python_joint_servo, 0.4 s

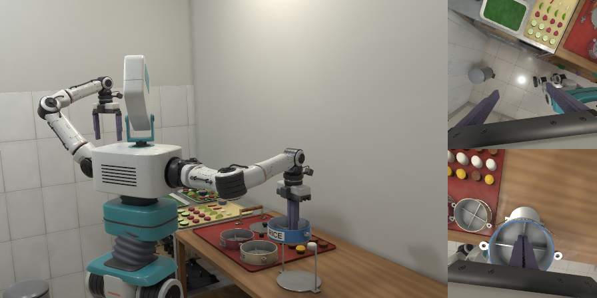R joints 82 128 -75 113 -82 96 16, 163 -586 1022, 0 1 -100, -49 -87 0, 2. L joints 13 139 11 96 142 -105 12, 299 395 1285, 0 0 -100, 0 -100 0, 128. Torso joints 392. Base. Camera -1226 -1109 1568, 86 49 -17, 49 -87 -3
right.servo_j([1.430, 2.227, -1.305, 1.972, -1.426, 1.682, 0.276])
right.gripper.move(0.002)
left.servo_j([0.224, 2.417, 0.187, 1.669, 2.479, -1.837, 0.214])
left.gripper.move(0.128)
torso.move(0.392)
base.move(0.000, 0.000, 0.000)

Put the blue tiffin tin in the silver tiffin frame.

right.servo_j([1.431, 2.235, -1.326, 1.956, -1.434, 1.667, 0.253])
right.gripper.move(0.000)
